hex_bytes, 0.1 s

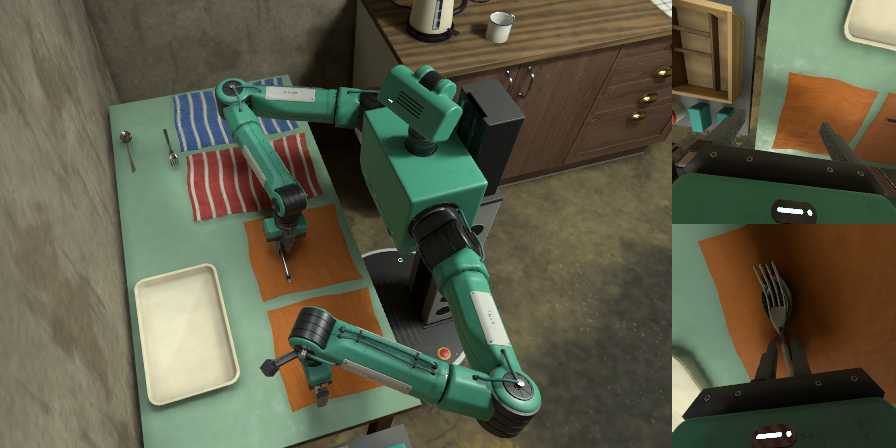R -125 1311 889, -15 99 -5, 94 15 30, 20. L -23 1134 448, 0 100 0, -31 0 95, 110. Base. Camera 2139, 2 80 60, 100 -2 0

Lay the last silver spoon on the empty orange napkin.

8217D275E7FD807800C27800800800800800800000800800800
